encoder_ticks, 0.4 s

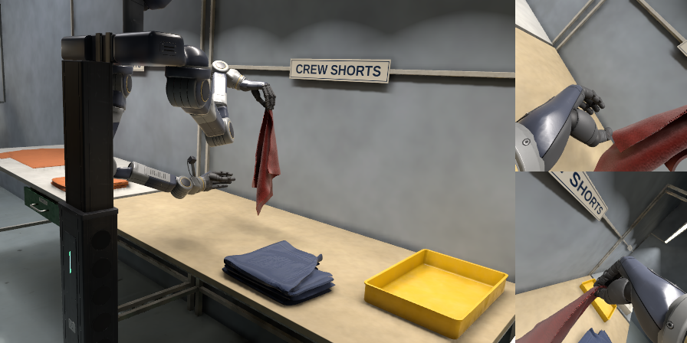R joints -29 64 -17 68 -61 -115 55, 579 -75 518, 29 -42 -86, 50 -71 50, 0, tips 14 41 125, 22 54 127, 3 52 126, -13 47 122, -28 48 109. L joints 44 -17 -59 78 36 30 43, 510 53 221, 84 -54 -1, -54 -84 0, 42, tips 15 -18 124, 21 -75 125, 4 -75 125, -12 -76 122, -28 -77 109. Torso joints 780. Base. Camera -688 -1223 612, 71 67 -20, 69 -72 6
1718,2781,1856,2827,1355,736,2672,0,14,41,125,22,54,127,3,52,126,-13,47,122,-28,48,109,2552,1855,1382,2933,2452,2395,2541,42,15,-18,124,21,-75,125,4,-75,125,-12,-76,122,-28,-77,109,780,0,0,2048

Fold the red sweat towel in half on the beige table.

1718,2781,1856,2826,1355,736,2672,0,20,80,104,19,30,115,5,40,119,-13,47,122,-28,48,109,2551,1855,1383,2933,2452,2395,2541,42,15,-18,124,21,-75,125,4,-75,125,-12,-75,122,-28,-77,109,780,0,0,2048
